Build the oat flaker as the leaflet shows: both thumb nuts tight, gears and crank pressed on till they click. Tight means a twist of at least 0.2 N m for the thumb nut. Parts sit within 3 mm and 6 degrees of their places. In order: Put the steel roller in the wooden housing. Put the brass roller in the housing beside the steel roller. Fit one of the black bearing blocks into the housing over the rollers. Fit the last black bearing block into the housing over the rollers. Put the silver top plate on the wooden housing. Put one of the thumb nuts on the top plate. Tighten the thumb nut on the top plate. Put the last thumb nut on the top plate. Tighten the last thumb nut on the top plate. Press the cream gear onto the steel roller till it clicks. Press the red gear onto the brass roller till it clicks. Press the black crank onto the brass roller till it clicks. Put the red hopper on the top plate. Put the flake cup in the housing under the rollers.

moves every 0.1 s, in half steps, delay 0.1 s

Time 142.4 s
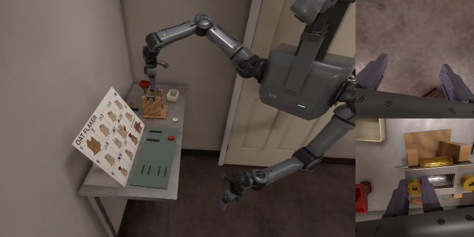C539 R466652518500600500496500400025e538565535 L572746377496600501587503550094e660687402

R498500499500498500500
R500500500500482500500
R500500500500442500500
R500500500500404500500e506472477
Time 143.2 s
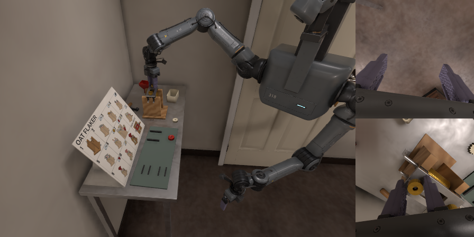C539 R466652518500600500577500436033e539559530 L572746377496600501587503550094e660687402

R500500500500386500500e507470469
R500500500500386500500
R500498500499386502500
R500500500499386502500
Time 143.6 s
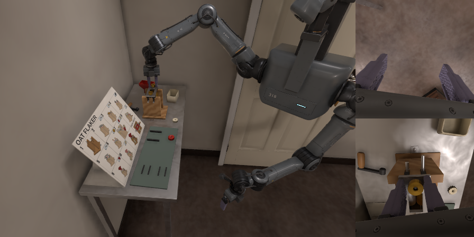C539 R466652518500600500598500518033e540553523 L572746377496600501587503550094e660687401

R500500500500386500500e502494488
R500500500500386500500e500502500
R500500500500386500500e501500503
R500500500500386500500e501498498
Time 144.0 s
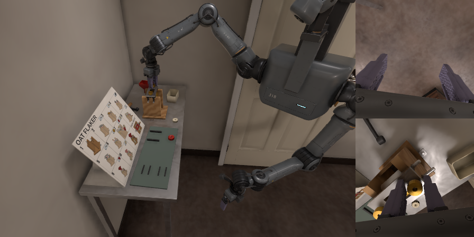C539 R466652518500600500550500587033e541552520 L572746377496600501587503550094e660687402

R500500500500386500500e500500500
R500500500500386500500e502500501
R500500500500386500500e501498498
R500500500500386500500e500500500
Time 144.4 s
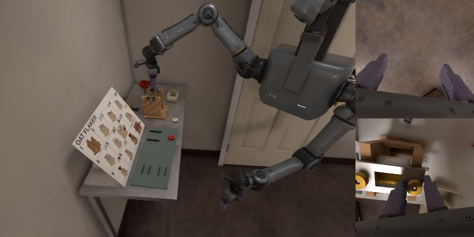C539 R466652518500600500466500594033e541551520 L572746377496600501587503550094e660687402

R500500500500386500500e502500501
R500500500500386500500e501498498
R500500500500386500500e500498500
R500500500500386500500e500500500
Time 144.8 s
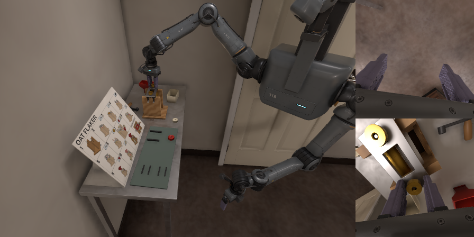C539 R466652518500600500406500535033e541551519 L572746377496600501587503550094e660687402

R500500500500386500500e501500498
R500500500500386500500
R500500500500386500500
R500500500500392500479
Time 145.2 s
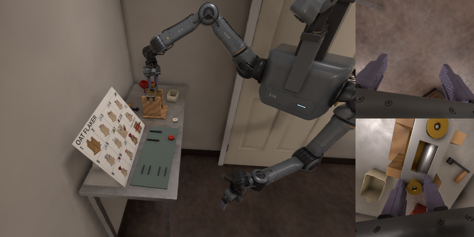C539 R466652518500600500413500450033e541550518 L572746377496600501587503550094e660687402

R500500500500432500500
R500500500500476500500
hold
hold
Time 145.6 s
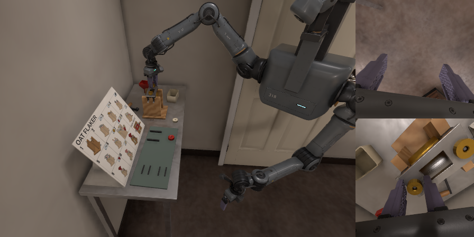C539 R466652518500600500441500419028e542549513 L572746377496600501587503550094e660687402

hold
hold
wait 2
R500500500500544500500
R500500500500590500500e498512533
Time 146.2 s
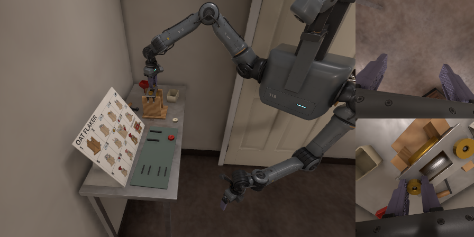C539 R466652518500600500437500422025e542549513 L572746377496600501587503550094e660687402

R500500500500606500500
R500500500500608500500
R498500499500608500500
R498500499500608500500
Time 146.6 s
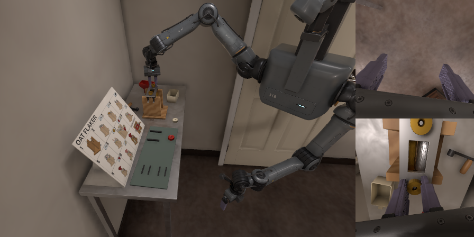C539 R466652518500600500400500492025e541551520 L572746377496600501587503550094e660687402

R498500499498608499500
R498500499499606502500
R498500499499608502500
R498500499499608502500
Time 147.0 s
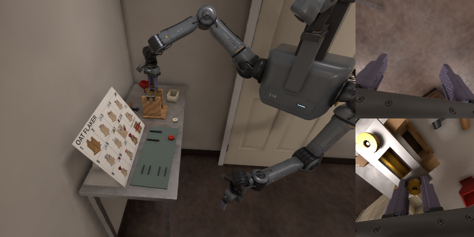C539 R466652518500600500426500567025e540556526 L572746377496600501587503550094e660687401

R498500499499608502500
R496500499500608500500
R496500501500608500500
R497500501499608502500
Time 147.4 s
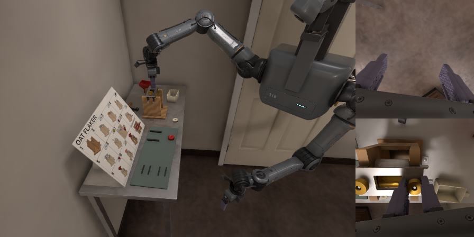C539 R466652518501600500499500600025e539562532 L572746377496600501587503550094e660687401

R497500501499608502500
R497500501500604500500e497512508
R497500501500586500500e501496496
R497500501500568500500
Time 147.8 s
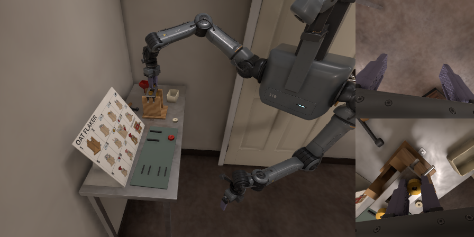C539 R466652518500600500571500571025e538566535 L572746377496600501587503550094e660687401

R497500501500560500500e501498498
R497500501500560500500
R497500501500560500500e500500500
R497500501502560501500e501494496
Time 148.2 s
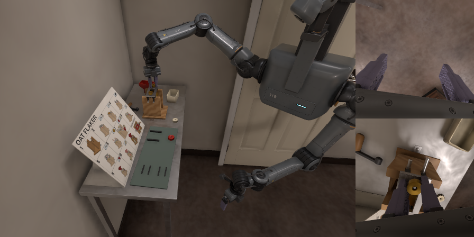C539 R466652518500600500595500531025e538566535 L572746377496600501587503550094e660687402

R499500502502560501500
R500500500500560500500e499506504
R498500499498560499500e501498498
R498500499500560500500
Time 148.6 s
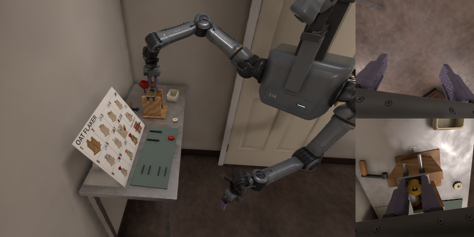C539 R466652518500600500599500487025e538567536 L572746377496600501587503550094e660687401

R498500499500556500500e499504502
R498500499500548500500e503494497
R499500502500530500500
hold
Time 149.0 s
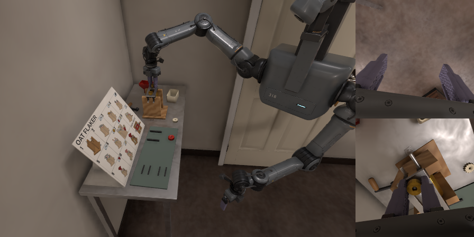C539 R466652518500600500588500452025e538566535 L572746377496600501587503550094e660687401

hold
R499500502500502500513
hold
hold
hold
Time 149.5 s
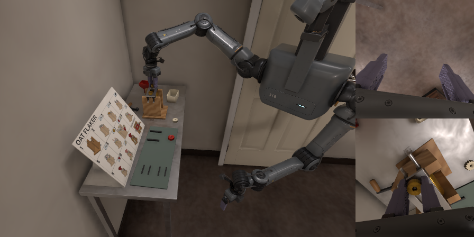C539 R466652518500600500587500450026e538566535 L572746377496600501587503550094e660687401

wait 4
R500500500500500500474
hold
hold
hold
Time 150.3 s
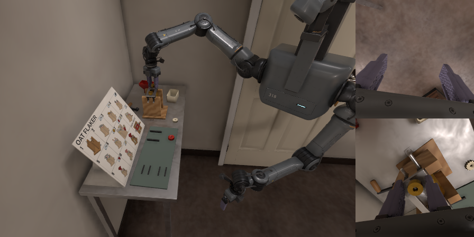C539 R466652518500600500587500450038e538566535 L572746377496600501587503550094e660687401

R498500499
hold
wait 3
R498500499500506500500
R498500499500526500500
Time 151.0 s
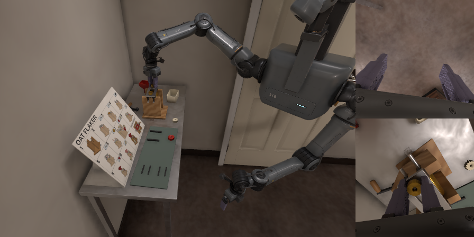C539 R466652518500600500587500450025e538566535 L572746377496600501587503550094e660687401

R498500499500550500500e501502503
R497500501499560502500e503496499
R499500502500560500500
R499500502500562500500e501498498
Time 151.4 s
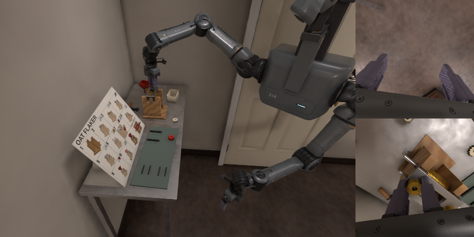C539 R466652518500600500568500427025e538566535 L572746377496600501587503550094e660687401

R500500500500560500500
R499500502502546501500
R499500502500530500500
R499500502500516500500
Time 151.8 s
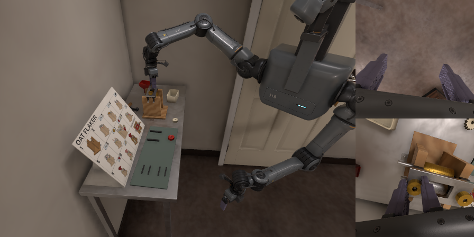C539 R466652518500600500533500406025e538567536 L572746377496600501587503550094e660687402

hold
hold
R500500500500502500514
hold
hold
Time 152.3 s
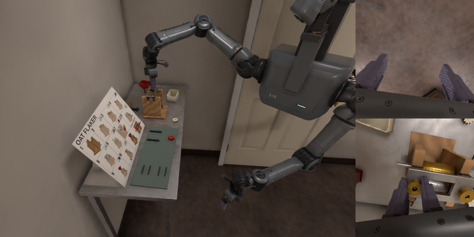C539 R466652518500600500528500404024e538567536 L572746377496600501587503550094e660687402

hold
hold
hold
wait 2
R500484500500498500500e505480487
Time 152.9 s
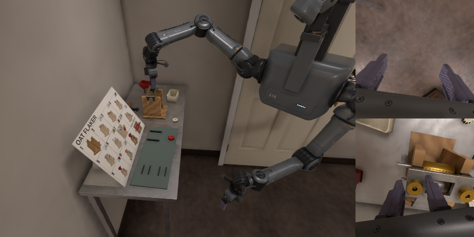C539 R466652518500600500527500404038e538567536 L572746377496600501587503550094e660687402

R500468500500494500500e510464478
R498462499500476500500e510464478
R500468500500456500500e509470480
R500480500500444500500e508478484
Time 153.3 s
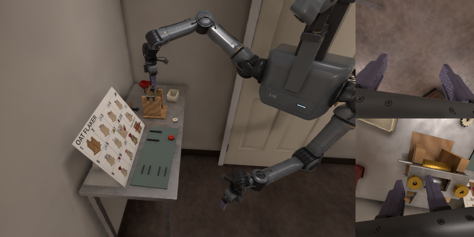C539 R466647518500600500535500406038e539562533 L572746377496600501587503550094e660687402

R500492500500438500500e504488489
R500496500500436500500e503488491
R499496502500436500500
R500496500500438500500
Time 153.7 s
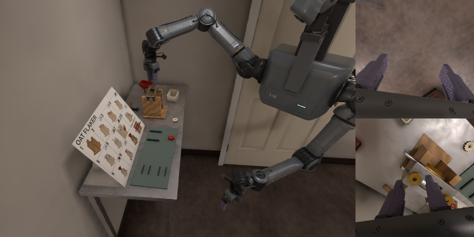C539 R466644518500600500573500431038e541558530 L572746377496600501587503550094e660687402

R500496500500438500500
R500496500500436500500
R500496500500436500500
R500496500500436500500
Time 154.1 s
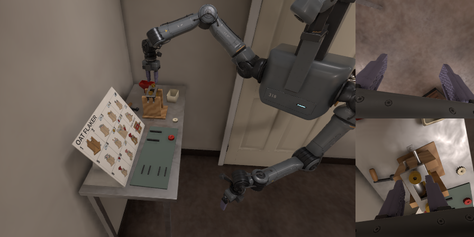C539 R466643518500600500596500473038e542554526 L572746377496600501587503550094e660687401

R500496500500438500500
R500496500500438500500
R502496501500438500500
R500496500499438502500
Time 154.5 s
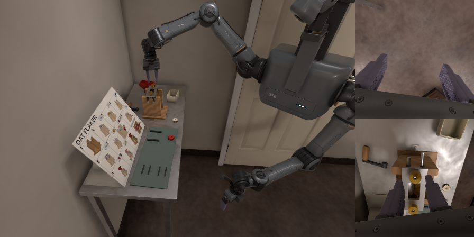C539 R466642518501600500598500522038e543551523 L572746377496600501587503550094e660687401

R500498500499436502500e504496499
R501496496501436503500e502500505
R502496488504438506510e506502513
R505498463512444515500e516498525
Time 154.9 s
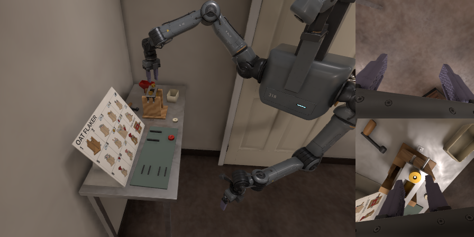C539 R466641518499600500576501565038e544550522 L572746377496600501587503550094e660687401

R510500442518452526500e523496536
R519504424521466535500e522504544
R529514415522480540500e511514540
R543530422519488537500e499512519
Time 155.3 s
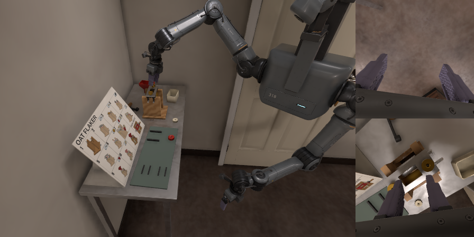C539 R468641506480598509548501588048e548550530 L572746377496600501587503550094e660687401

R553548436514492531500
R563562450511494523500
R569570461509494516500
R571574468507496511500
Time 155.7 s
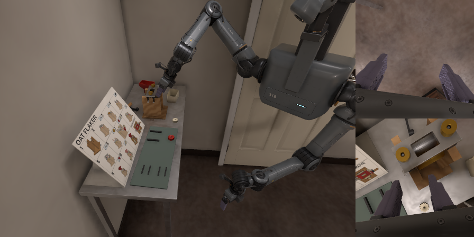C539 R480651492456588518541501591048e547552530 L572746377496600501587503550094e660687401

R572576473505498510500e451536470
R569574474505498510500e444542456
R566574475505496508500e444530424
R554566479504498508500
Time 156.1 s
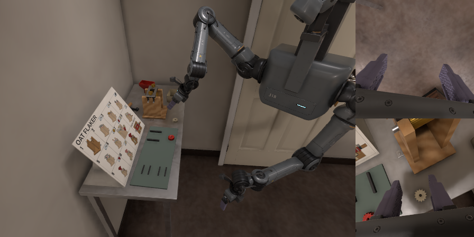C539 R496668485448583521539500592048e537558522 L572746377496600501587503550094e660687402

R542558485502498505500e456536427
R522544493501498503500e466542464
R506530500e477536492
R497518503e489522500
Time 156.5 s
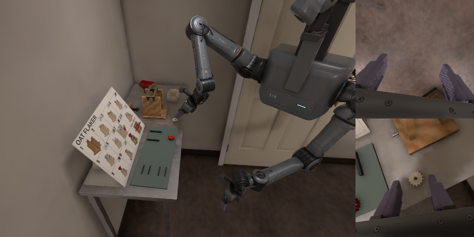C539 R505680482444580522537500593048e527565506 L572746377496600501587503550094e660687401

R492512504e495512502
R495506502500500500500e499506504
hold
hold
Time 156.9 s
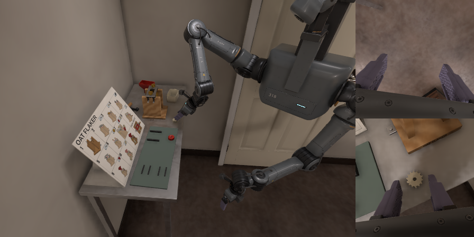C539 R504683482444580522537500593048e525568507 L572746377496600501587503550094e660687401

hold
R493508502
R486516503500502500500
R480526508
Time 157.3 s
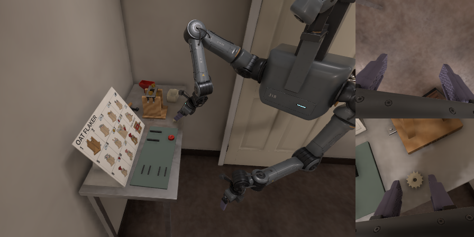C539 R503684483444580522537500593048e525569507 L572746377496600501587503550094e660687402

R476532508
R478528507
R485520507
R492510504
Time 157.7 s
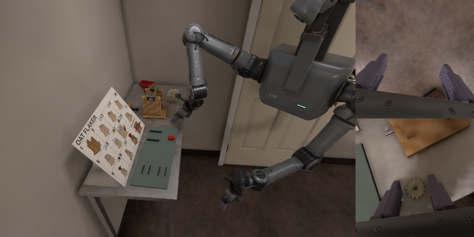C539 R498690484444580523538500593048e523573508 L572746377496600501587503550094e660687402

R497504501
hold
R500500500500502500470
hold
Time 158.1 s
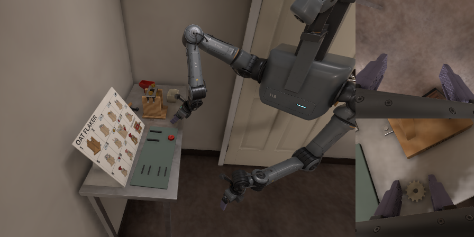C539 R497691485444580523538500593048e523574508 L572746377496600501587503550094e660687402

hold
hold
hold
hold
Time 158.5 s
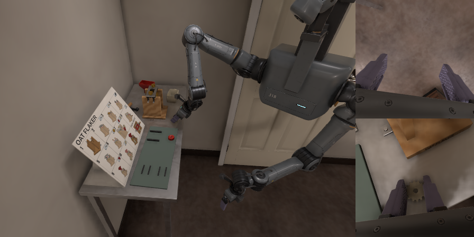C539 R498691485445580523539500592031e523574508 L572746377496600501587503550094e660687402

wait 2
R501484503
R503470510500504500500
R503464537497514497500
R505464568496524494500e536474583
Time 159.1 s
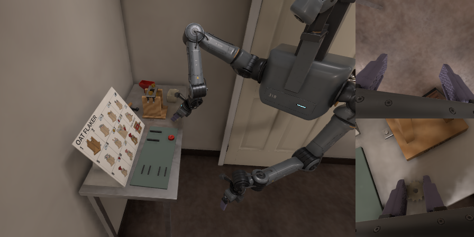C539 R498688485445580524540500592031e524572510 L572746377496600501587503550094e660687402

R501468592492532493500e551458576
R493472602490534492500e564452576
R483472600485532495500e574458582
R476474596482530498500e576462572
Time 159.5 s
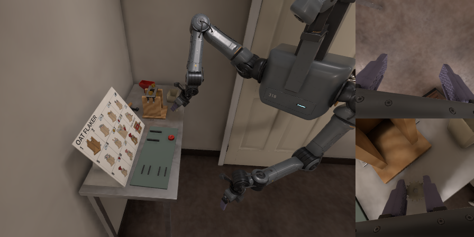C539 R498681504455584530559503581031e535564528 L572746377496600501587503550094e660687402

R466472594478528503500e578464560
R456470592475524506500e579476563
R445470586468520507500e579490565
R438470582462518510500e572500558
